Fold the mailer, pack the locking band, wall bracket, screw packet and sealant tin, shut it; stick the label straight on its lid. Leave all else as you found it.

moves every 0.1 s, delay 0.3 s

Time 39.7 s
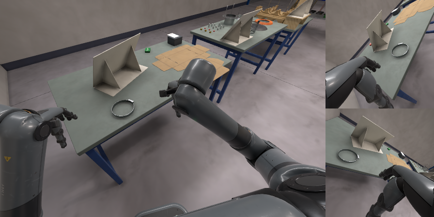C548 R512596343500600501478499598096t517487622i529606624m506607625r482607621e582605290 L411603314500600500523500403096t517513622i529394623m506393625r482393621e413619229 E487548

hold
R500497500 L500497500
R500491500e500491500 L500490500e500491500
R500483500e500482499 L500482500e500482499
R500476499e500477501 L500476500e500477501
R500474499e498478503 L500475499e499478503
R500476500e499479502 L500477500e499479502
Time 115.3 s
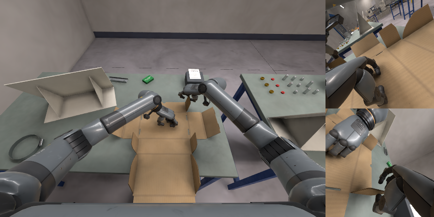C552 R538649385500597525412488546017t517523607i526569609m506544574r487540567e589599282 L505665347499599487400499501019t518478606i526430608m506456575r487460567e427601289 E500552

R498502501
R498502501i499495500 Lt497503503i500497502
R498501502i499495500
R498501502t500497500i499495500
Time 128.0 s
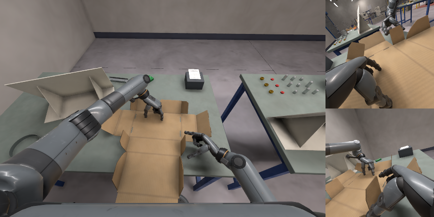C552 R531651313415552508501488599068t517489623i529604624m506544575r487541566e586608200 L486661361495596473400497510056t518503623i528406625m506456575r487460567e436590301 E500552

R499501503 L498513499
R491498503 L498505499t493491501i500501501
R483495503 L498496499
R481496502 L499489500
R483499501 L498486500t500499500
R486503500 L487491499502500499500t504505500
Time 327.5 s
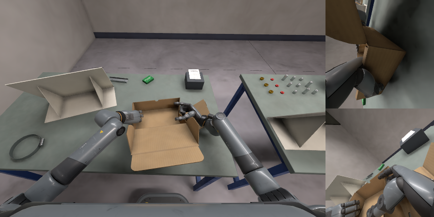C552 R520646359401510501502505600060t518493622i528596626m506544575r487540566e584618251 L458658355486580559402496482004t512464622i524444621m506443620r486437621e404612246 E500552

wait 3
L503513500502503498500t505480492i500504498
Ri500500499 L503513500503505496500t500498500i500501500m500501500
Ri500501500 L504513501503507494500t500499500r500501500
L503514501503508493500
Ri500501500m500499500 L502515501504507492500m500501500
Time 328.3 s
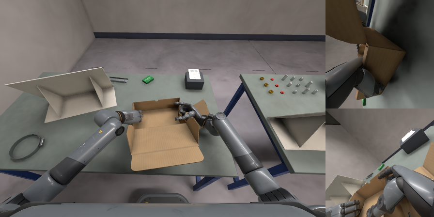C552 R520646359401510501502505600060t518493622i528596626m506544575r487540566e584618251 L458658355489580559401499483006t512466623i524445620m506443620r486437621e402611246 E500552

L501515502504507492500m500502500
L500516502t506493499i501490503m500495504
Ri500501500 L500517502t506487498i501493503m500493504r500503500
L500517501t506482496i500497501m500496502
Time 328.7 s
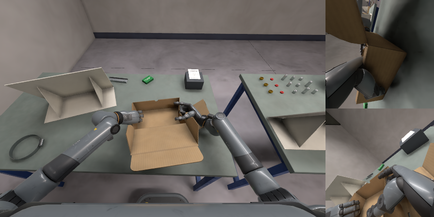C552 R519646360401510501502505600060t518494623i528597626m506544575r487540566e584618251 L460658355501580561401508490015t511475624i524444621m506444621r486438621e397607249 E500552

Lt505476494i500505499m500501499
Lt505473493i499508498m500503499
Lt506471492i499508498m500504499
hold
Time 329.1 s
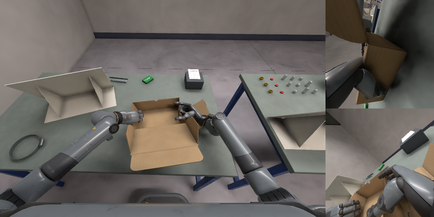C552 R519646360401510501502505600060t518494623i528598626m506543575r487540566e584618251 L460658355501579561401508490021t513475624i525437624m506439624r486440621e397607249 E500552

Lt505474493m500501500
Ri500501499m500501500 Lt505478494i500501499m500499500
Lt504482495i500499500m500498500
Lt504485497i500498501m500497501
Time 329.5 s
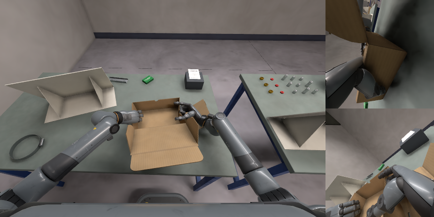C552 R519646360401510501502505600060t518494623i528598626m506543575r487540566e584618251 L459658356499579561401507489015t513473624i525442623m506442623r486441621e397607249 E500552

Ri500501500 Lt504487497i500498501
Lt504486497
Ri500499500 Lt505475493i500506498m500503499
Ri500499500m500499500 Lt507462485i499514495m500507497
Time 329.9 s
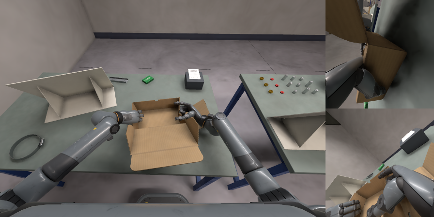C552 R519646360401510501502504600060t518494623i528598625m506544575r487540566e584618251 L459658356500579561401508489019t513474624i525438624m506439624r486441621e397607249 E500552

Ri500499500 L501518500t508455480i499518493m500509496
Ri500499500 L501518500
Ri500499501 L502518500502505497500t508457480
Ri500498501m500500499 L502518500502504498500i500505497
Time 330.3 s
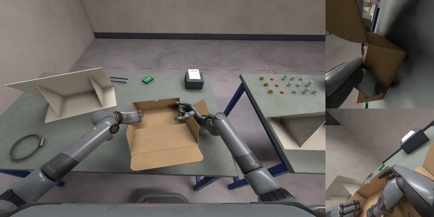C552 R519646360401510501502504600059t518494623i528597625m506544575r487540566e584618251 L459658356499579561401507489010t513472624i524446621m506445622r486441621e397607249 E500552

L502517500503504499500
L502517500503503500500
L502517500503503501500
Ri500499500 L502517500503502502500m500501500
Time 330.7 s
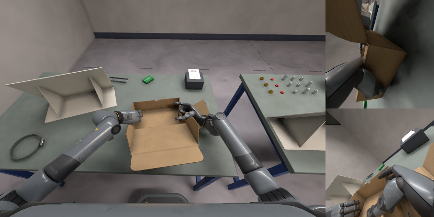C552 R519646360401510501502504600060t518494623i528596626m506544575r487540566e584618251 L459658355494580559401504485004t513468623i524449620m506447620r486441621e399609248 E500552

L502517500502501503500
Rm500500501 L501517500502500504500
L501517500502500503500i499509496
Lm500503499
